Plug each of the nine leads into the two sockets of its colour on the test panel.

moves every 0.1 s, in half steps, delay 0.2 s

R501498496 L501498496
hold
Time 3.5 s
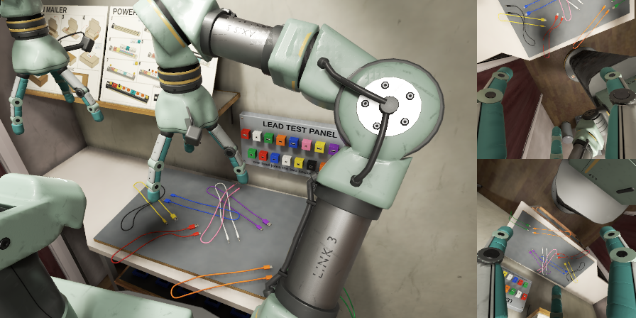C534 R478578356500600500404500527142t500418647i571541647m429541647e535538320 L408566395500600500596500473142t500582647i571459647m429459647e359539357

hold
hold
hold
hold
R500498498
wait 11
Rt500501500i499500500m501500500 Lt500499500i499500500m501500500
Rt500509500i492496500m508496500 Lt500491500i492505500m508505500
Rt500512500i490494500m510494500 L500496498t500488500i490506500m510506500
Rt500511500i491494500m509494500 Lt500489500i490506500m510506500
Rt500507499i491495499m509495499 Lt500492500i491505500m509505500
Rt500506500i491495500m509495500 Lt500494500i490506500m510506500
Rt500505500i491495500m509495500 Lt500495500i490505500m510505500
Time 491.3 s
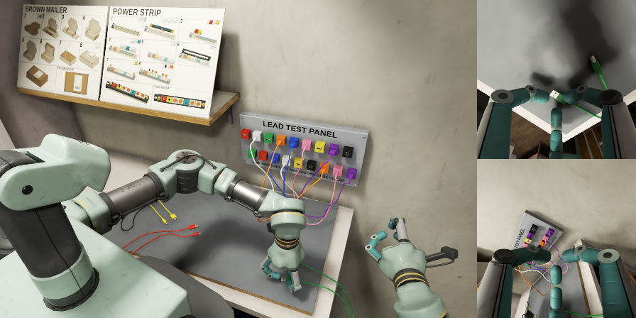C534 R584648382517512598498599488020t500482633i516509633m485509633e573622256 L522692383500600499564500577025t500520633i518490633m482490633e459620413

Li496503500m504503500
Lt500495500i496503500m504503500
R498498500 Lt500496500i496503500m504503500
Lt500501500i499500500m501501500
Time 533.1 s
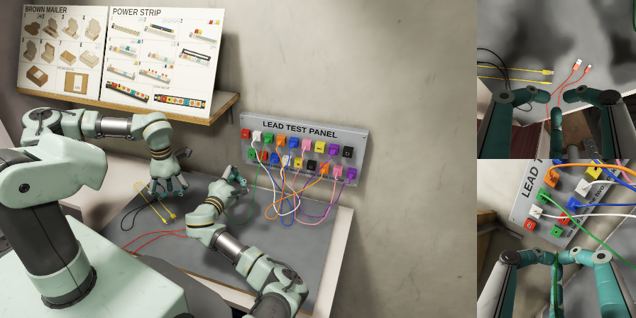C534 R492656458542500591501600500006t500489632i510506633m491506632e516664353 L438663444500600500596500471022t500520633i516491632m484490633e370594432

R527494551e491456531
R519494533
R510496517t500511492i483490486m514491488
Ri484491488m514491489
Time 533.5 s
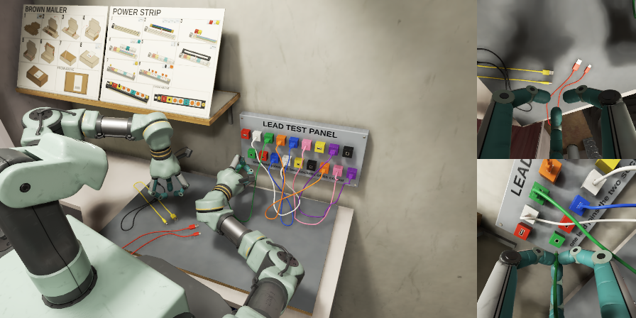C534 R497655469542500591501600500006t500490632i510506633m491506632e515656359 L438663444500600500596500471022t500520633i516491632m484490633e370593432

R502496500
hold
hold
hold
hold
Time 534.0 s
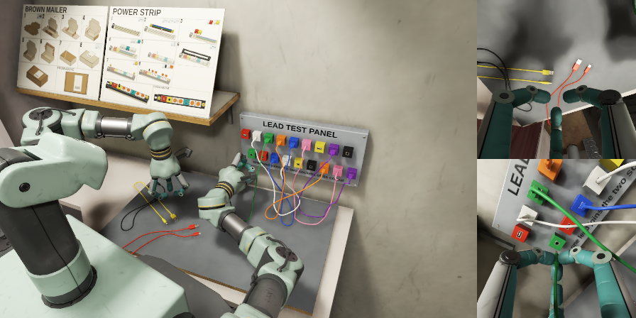C534 R499655472542500591501600500006t500489632i510506633m491506632e514653360 L438663444500600500596500471022t500520633i516491632m484490633e370593432

hold
hold
R501496494
hold
hold
R503498497
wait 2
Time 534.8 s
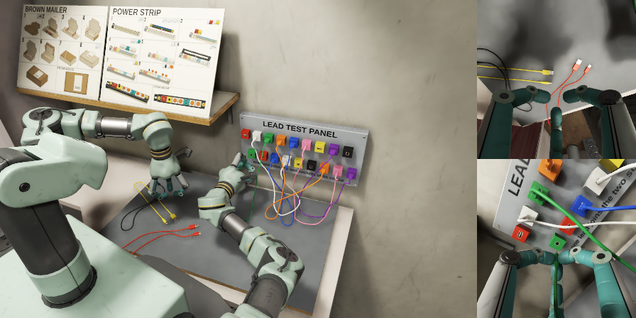C534 R499655472542500591500600500006t500489632i510506633m491506632e515653360 L438663444500600500596500471022t500520633i516491632m484490633e370593432

R503496503
R508496510
R513496522500502502500
R516498526
R516498526
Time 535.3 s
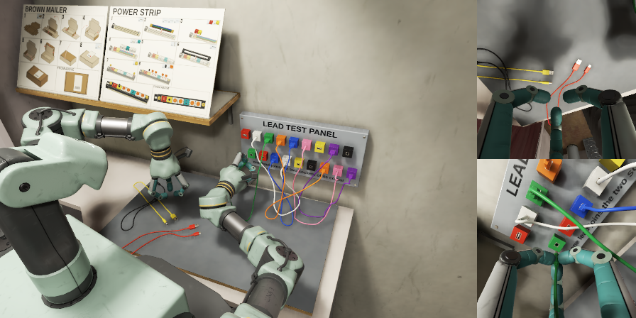C534 R499655472542500591501600500006t500489632i510506633m491506632e515653360 L438663444500600500596500471022t500520633i516491632m484490633e370593432

R513498522
R510496517
R510496517
R510496517
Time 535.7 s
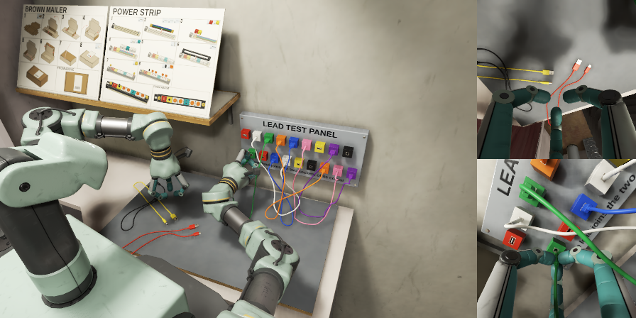C534 R502655477543501590500600499006t500489632i510506633m491506632e512650362 L438663444500600500596500471022t500520633i516491632m484490633e370593432

R512496519t500512492i483490486m515491487
R513496522t500513491i482489484m517490485
R515496524t500514489i480488482m518489483
Rt500515489i479488481m519488483
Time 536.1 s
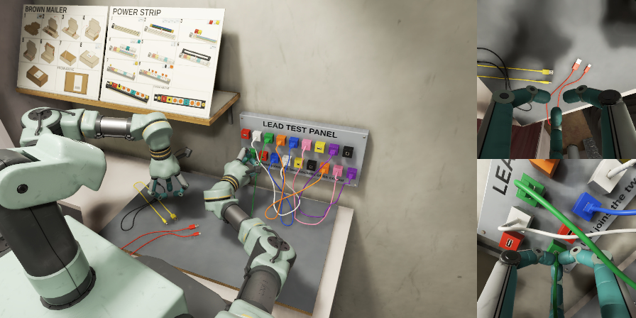C534 R503655479542501591500600500006t500490632i510506633m491506632e511649364 L438663444500600500596500471022t500520633i516491632m484490633e370593432

hold
hold
R508498510
R507498506
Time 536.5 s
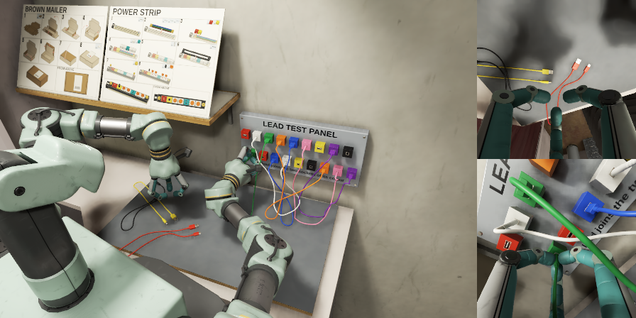C534 R503655481542501591500600499006t500490631i510506632m491506631e509647365 L438663443500600500596500471022t500520633i516491632m484490633e370593432

R506498501
hold
hold
hold
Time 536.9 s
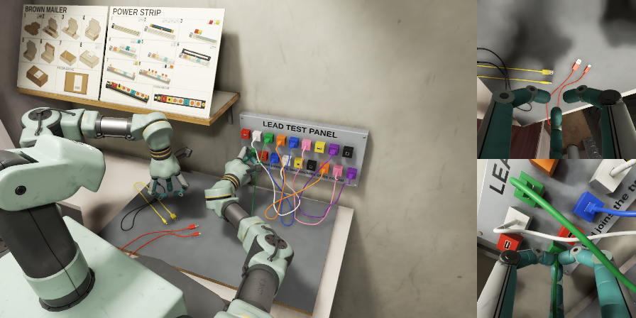C534 R503655481542501591500600499006t500490631i510506632m491506631e510647365 L438663444500600500596500471022t500520633i516491632m484490633e370594432

hold
R504498501t500508495i488493492m510493493
Rt500500499i499500500m501500500
Rt500498500i501501500m499501500
R504496501t500497500i502502500m498502500
R501496496t500497500i503502500m497502500
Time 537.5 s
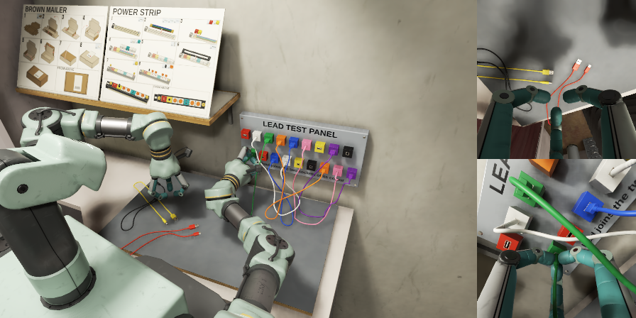C534 R503655481542501591500600499007t500488631i511506632m491506631e510648364 L438663444500600500596500471022t500520633i516491632m484490633e370593432

R497494487t500494500i505503500m494503500
R489490475t500495501m494502501
R484488463
R476484453
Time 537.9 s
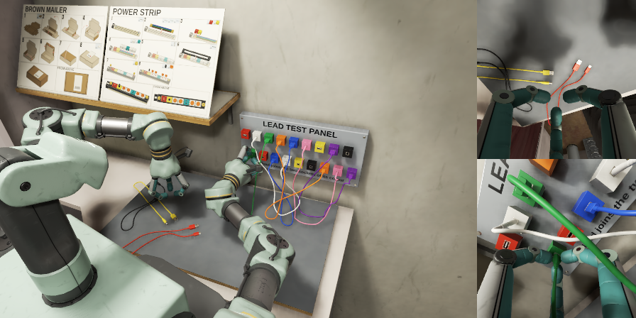C534 R503655481543501591500600499017t500483632i515509632m487509631e510648364 L438663444500600500596500471022t500520633i516491632m484490633e370593432

R468480443
R463478430
R458478416e519538472 L503498497t500501500i502499500m498500500
R454480399e518548465 L508508492500496500500
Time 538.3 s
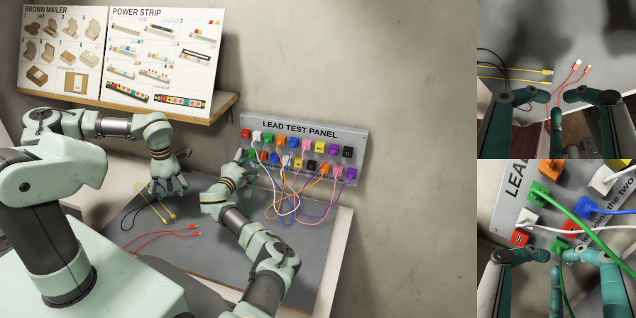C534 R500654475542501591500600499022t500481633i516510633m484509632e513651362 L438663444500600500596500471022t500520633i516491632m484490633e370593432

R456482387t500501500 L518522486500490500500i501499500
R478488380500496500500i499499500m501500500 L535546473500482500500
R509492381500492500500 L549566464500474500500
R551496385498488500500 L559580456500470500500
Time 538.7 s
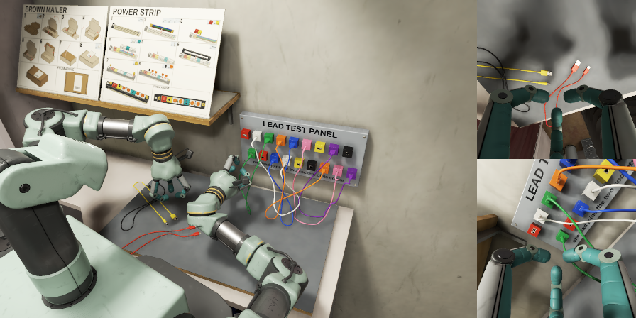C534 R492651458542501591500600499022t500481633i516510633m484509632e516659356 L440665443500600500596500474025t500521633i518490632m482490633e371594432

R581498387496484501500 L562584455500470500500
R601500390496482501500e642490393 L550572460500476500500
R607502391496480501500 L536554469500484500500
R609502392496480501500 L519532482
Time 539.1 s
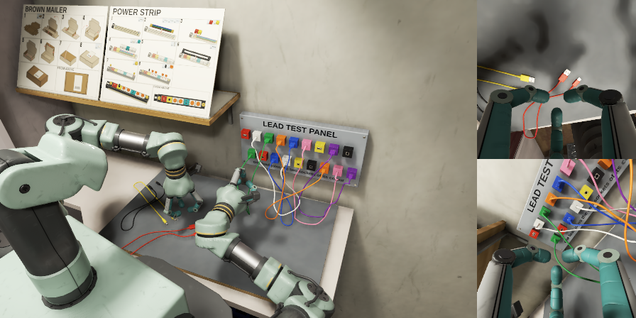C534 R500650440536503593499600497020t500482633i516509633m485509632e529666344 L449678437500600500599500489025t500521633i518490632m482490633e380601435

R609500392494480501500
R609500392493480503500
R609500392493480503500
R611502392493480503500
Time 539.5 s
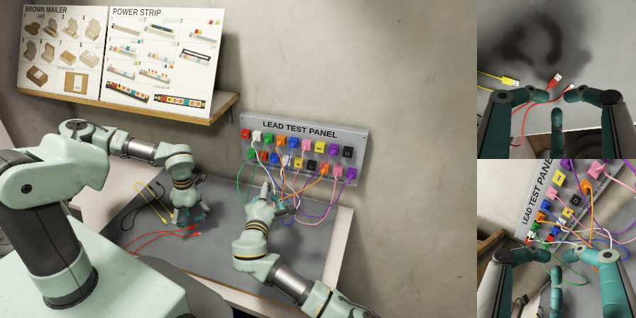C534 R517651424525505597499600495020t500482633i515509633m485509632e551661325 L452684434500600500600500494025t500521633i518490632m482490633e385605437

R611502392494480501500
R608502396494480501500
R599502402494480501500
R580500420496484501500
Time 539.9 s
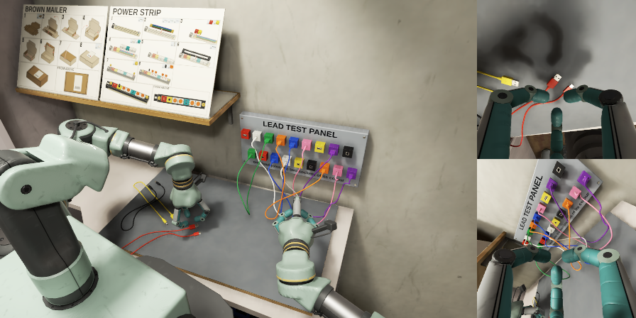C534 R534652407514509599499600491020t500482633i515509632m485509632e568649298 L452684434500600500600500494025t500521633i518490632m482490633e385605437

R559500440496488501500
R533498464
hold
R503498495
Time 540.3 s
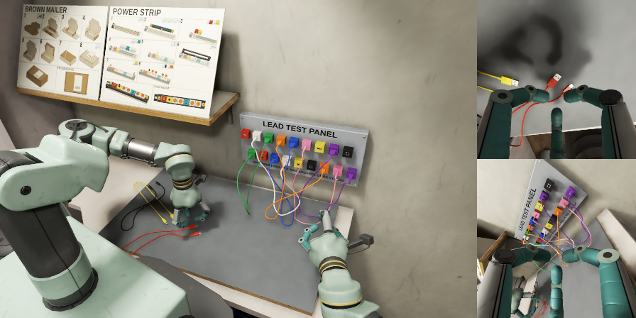C534 R547653395506512599499599488020t500482633i515509632m485509632e573638275 L452684434500600500600500494025t500521633i518490632m482490633e385605437

hold
hold
hold
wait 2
R496498501 L498498500
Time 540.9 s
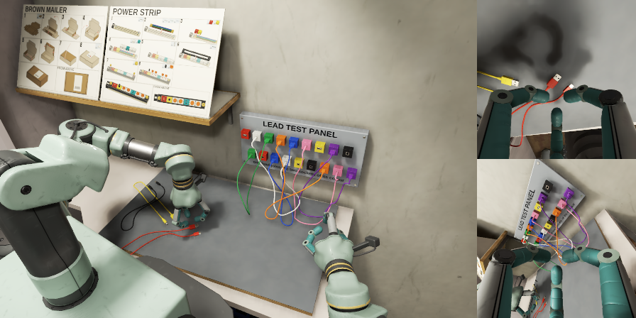C534 R548653394505512599499599488020t500482633i515509632m485509632e573636272 L452684434500600500600500494025t500521633i518490632m482490633e385605437

hold
hold
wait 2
L501508504500486500500
L506520510500470500500
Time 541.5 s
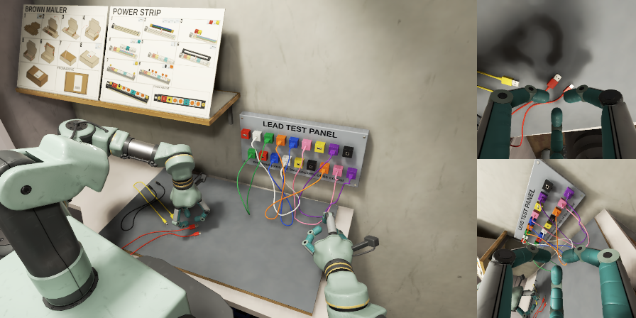C534 R548653394505512599499599488020t500482633i515509632m485509632e573636272 L452684434500600500600500494025t500521633i518490632m482490633e385605437

L510538517500450500500
L514548520500440500500
L512550517502450500500
L508544510502466499500
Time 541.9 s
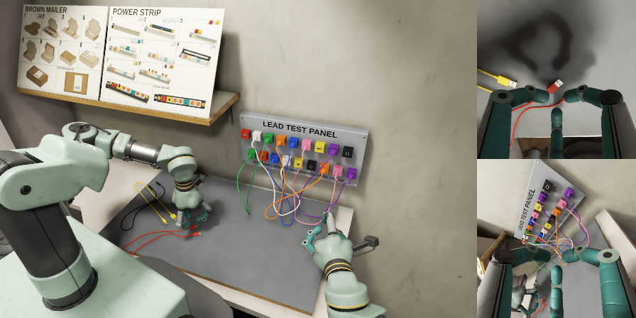C534 R548653394505512599499599488020t500482633i515509632m485509632e573636272 L453686436500600499600500507025t500521633i518490632m482490633e386608437

L503532505
L500522500t500495500i497502500m504502500
L498510500500498500500t500494500i496502500m505502500
Li496502500
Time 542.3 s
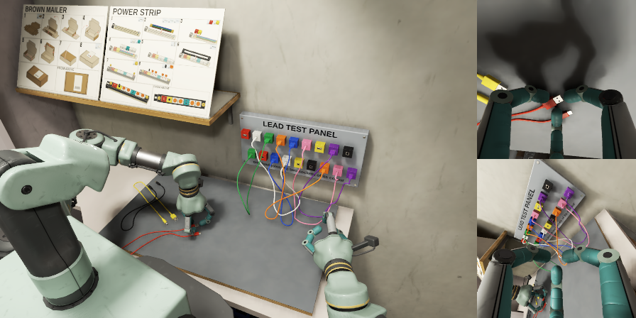C534 R548653394505512599499599488020t500482633i515509632m485509632e573636272 L455694438500600500595500530025t500520633i518490632m482490632e388613437

Lt500496500i498501500m498500501
Lt500500498i498501498m501501499
L499504498t500498498i495503497m503503498
Lt500499498
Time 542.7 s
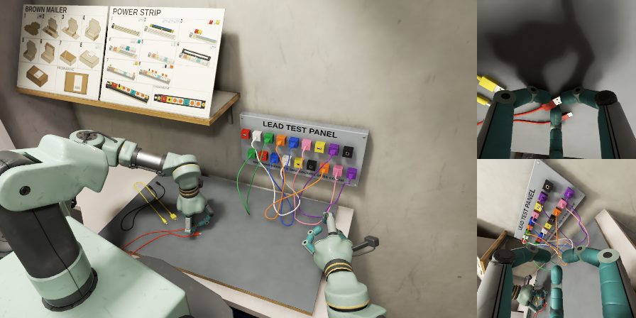C534 R548653394505512599499599488020t500482633i515509632m485509632e573636272 L455695438500600500595500530017t500515633i515491633m486491632e388614437

hold
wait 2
Lt500499500
Li495501498
hold
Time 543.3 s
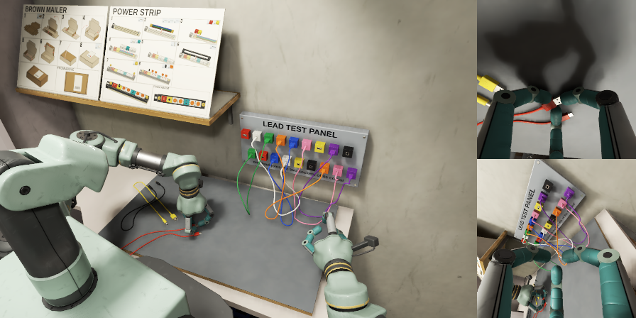C534 R548653394505512599499599488020t500482633i515509632m485509632e573636272 L455695438500600500595500530017t500515631i515492632m486492631e388614437

Li495501497
hold
R496498499 Lt500498499i494502497m505502498
R485498501 L499500498t500496498i492503495m507504496
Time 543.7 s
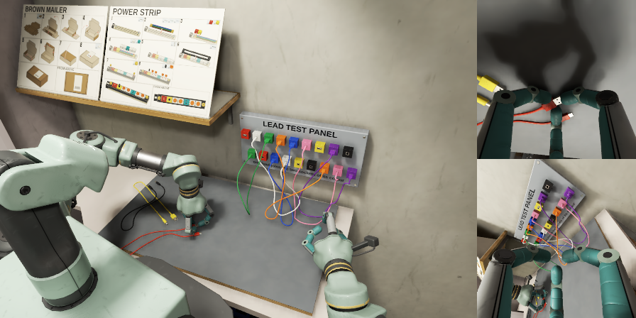C534 R548653394505512599499599488020t500482633i515509632m485509632e573636272 L455695438500600500595500530017t500515632i515492632m486492631e388614437

R469500503 L499496498
R439504506502500500500 L499486498500500500500i491503495
R409508512 L499472498500496500500m508504496
R386510513e486554579 L499452496500486500500t500499500i494502497m506501497
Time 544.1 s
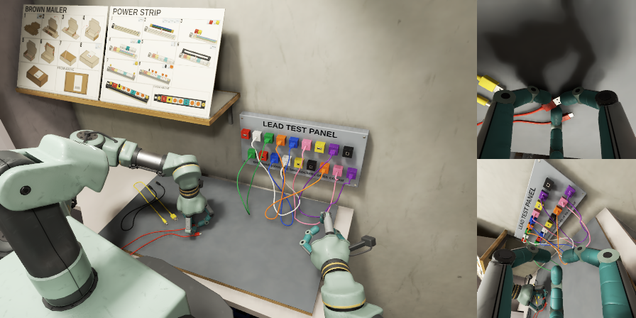C534 R545653395505512599499599488020t500482633i515509632m485509632e573637273 L455695438500600500595500530016t500514631i515492632m486492631e388614437

R373510516 L502436492500470502500t500500499i495502497m505501497
R367510514 L504428482500452502500
R365510516502500499500 L509430471499436504500m505501498
R365512514 L512438456497428505500
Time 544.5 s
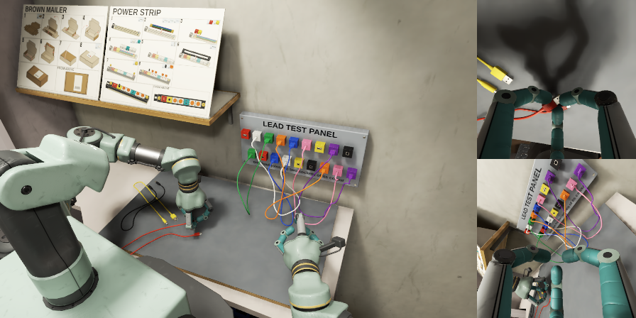C534 R528655397505512599499599488020t500482633i515509632m485509632e571644283 L455688438500600500592501539014t500513631i515492632m486494631e387611437

R367512514 L517446444497422505500t500499500
R367510514502500500500 L519454437495420505500i494502497m505501497
R367510516 L520456433495420503500t500498499i493503496m506501496
R367510516502500500500 L520460441493420503500i492503495m507502496
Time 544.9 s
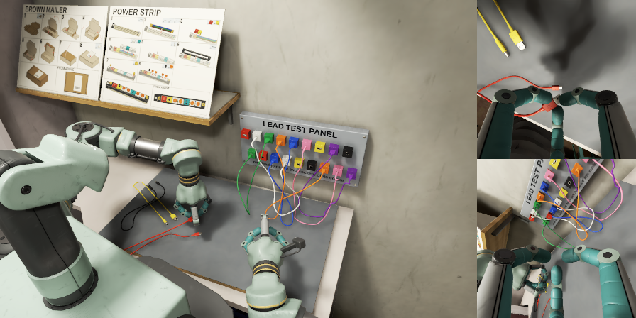C534 R507657400505511599500599489020t500482633i515509632m485509632e563659300 L457679431498600498570503571014t500513630i515493632m486494631e389608437

R367512516 L517464455493420503500
R367512514 L513474487493424503500t500498499
R367510514502500500500e375560570 L510482519495432503500
R369510515e377548562 L507490539498450501500
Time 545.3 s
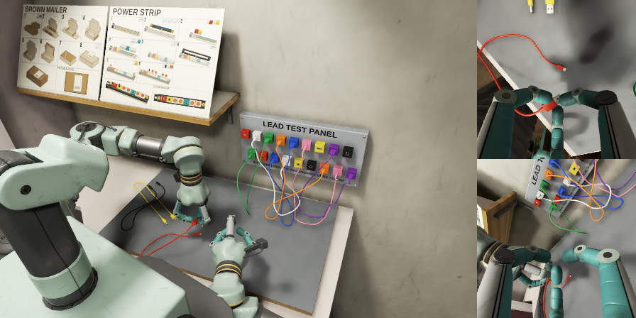C534 R489659402505510599499599490020t500482633i515509632m485509632e546673315 L460673423498600494538506592014t500513630i515493632m486494631e392608438

R376510514e383538555 L503492542498468500500
R397508511502500499500 L501496529
R422506507
R454500502 L501496502
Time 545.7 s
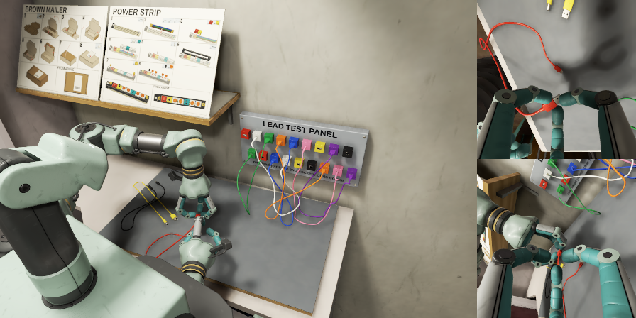C534 R465662405505509599499600491020t500482633i515509632m485509632e525683325 L462671428500600491507509599014t500513630i515493632m486494631e392608438

hold
hold
R499498498
hold
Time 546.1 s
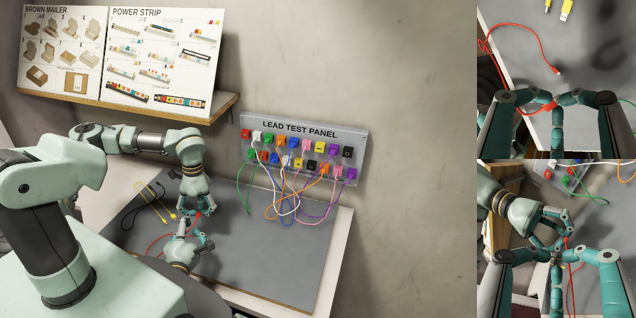C534 R458662406506509599500600491020t500482633i515509632m485509632e516685329 L462671429500600491505509599014t500513630i515493632m486494631e392609438

hold
Lt500499500i495501497m505500498
hold
R503498497 L503498497
hold
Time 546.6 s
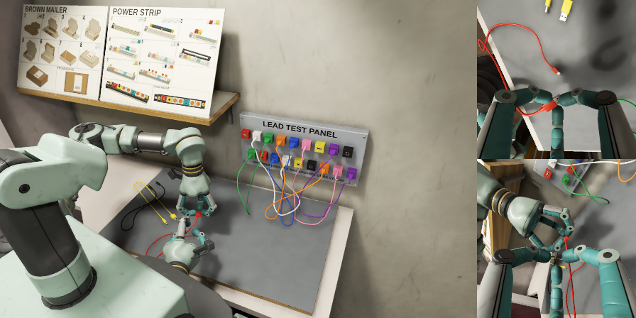C534 R458662406505509599500600491020t500482633i515509632m485509632e515685329 L462671429500600491505509599014t500513630i515493632m486494631e392609438

hold
hold
R501496496
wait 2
R501500502496500507500
R503502507494502515500
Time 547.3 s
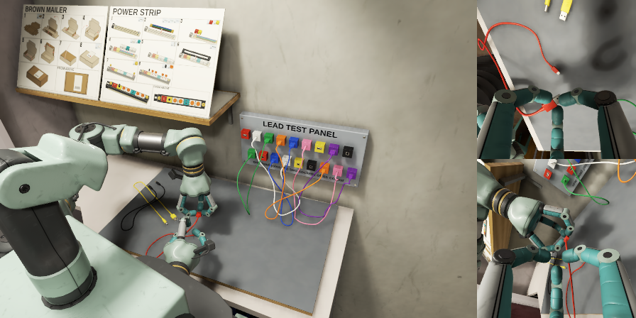C534 R458662406505509599500600491020t500482633i515509632m485509632e516685329 L462671429500600491505509599014t500513631i515493632m486494631e392609438

R505504515488504524500
R505504522486506532500
R506506526483506537500
R506506526483506539500
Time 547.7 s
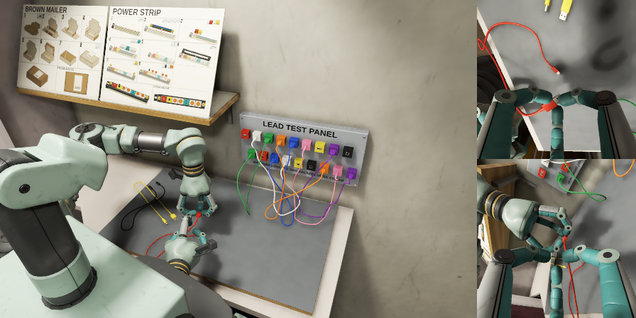C534 R458663408506513599492599488020t500482633i515509632m485509632e514686328 L462671429500600491505509599014t500513631i515493632m486494631e392609438

R508508528483506537500
R507508530486504532500 L501496496
R508512535491502521500
R508512537495502511500
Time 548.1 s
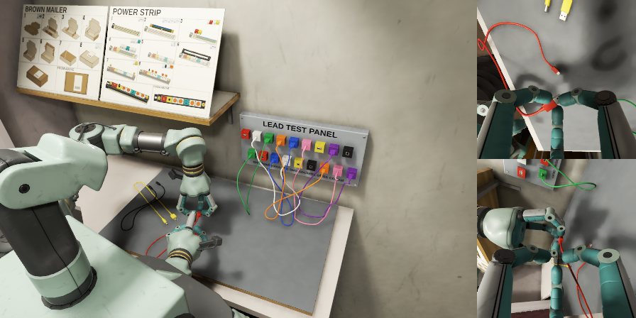C534 R459665412505523597471593479020t500482633i515509632m485509632e510688328 L462671429500600491505509599014t500513631i515493632m486494631e392609438

R509512539
R508512537
R507510532
R506508526
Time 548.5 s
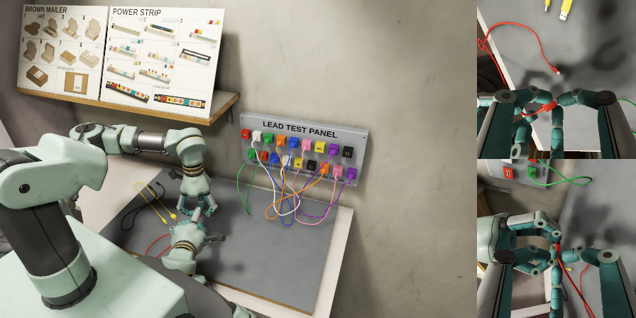C534 R460667419505527596464590476020t500482633i515509632m485509632e509687330 L462671429500600491505509599014t500513631i515493632m486494631e392609438

R504506519
R503504513
hold
hold
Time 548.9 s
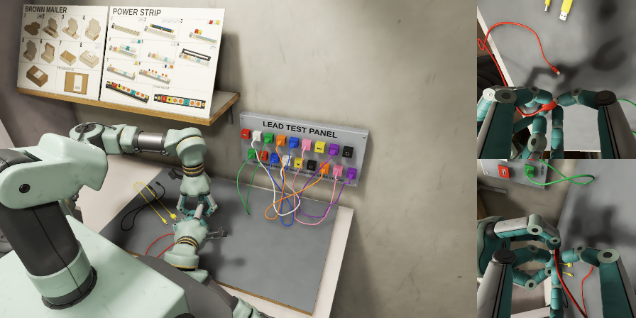C534 R461669423505527596464590477020t500482633i515509632m485509632e511685332 L462671429500600491505509599014t500513631i515493632m486494631e392609438

hold
Rt500504500i496498500m503498500
Rt500505500m504497500
Ri496498500
Rt500504500i496497500m504497500
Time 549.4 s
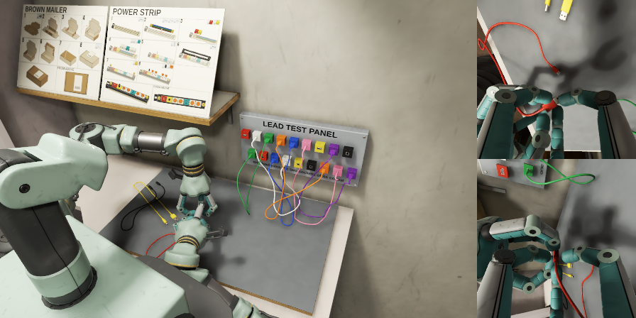C534 R461670424505527596464590476019t500483633i515508633m485509632e511685332 L462671429500600491505509599014t500513631i515493632m486494631e392609438

Rt500504500i496497500m504498500
Rt500504500i496497500m504498500
Rt500502498i497498497m503499498
Rt500506495i491494492m508495493
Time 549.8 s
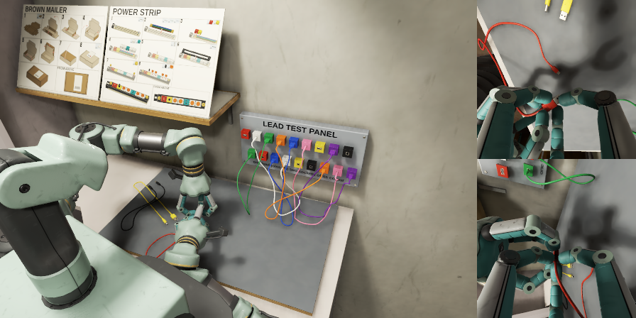C534 R461669424505527596464590477009t500488633i511506633m489506633e511685333 L462671429500600491505509599014t500513631i515493632m486494631e392609438

Rt500511491i486491486m513492488
Rt500512490i485490486m515491487
Rt500509494i492491492m509494493
Rt500509493i494489493m507497494 Li495502498m507501496
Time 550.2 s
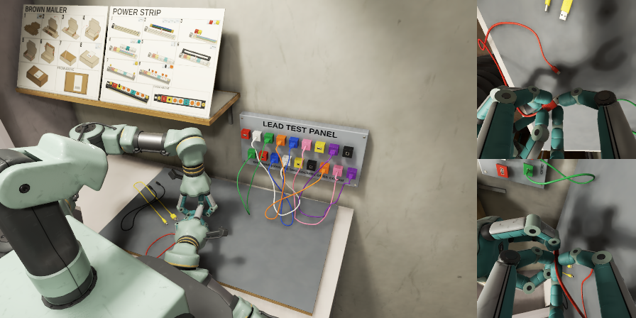C534 R461670424505527596464590476006t500488633i508507632m491505632e511685333 L462671429500600491505509599014t500513631i515492632m485494632e392609438

Rt500508495i497488495m505498497 Lt500500499i496501498m506501496
Rt500505497i501490498m501501500
Lm506501497
Rt500505496
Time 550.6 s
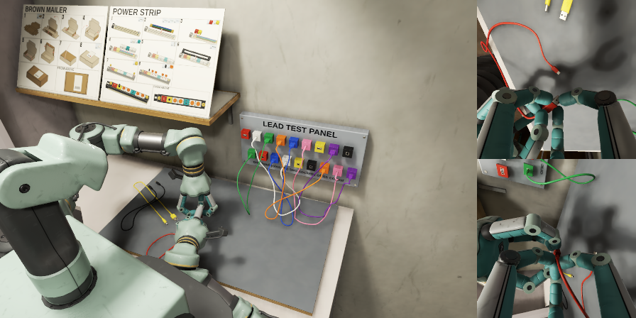C534 R461670424505527596464590476001t500489632i505509631m495501628e511685333 L462671429500600491505509599014t500513631i514493631m484494632e392609438

hold
Rt500503498i499496498m501500499
Rt500501500i499500500m501500500
Rt500498500i501501500m499501500
Rt500497500i503501500m497502500
